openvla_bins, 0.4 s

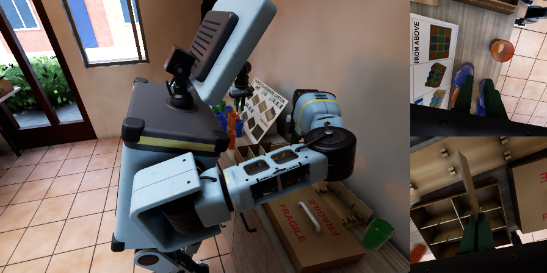R 358 42 805, 4 83 56, 13 55 -82, 2. L 185 -150 1061, 3 83 55, -98 13 -14, 18. Base. Camera 689, -3 -83 -56

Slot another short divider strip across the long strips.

124 126 131 129 119 123 0 128 128 128 128 128 128 43 128 128 128
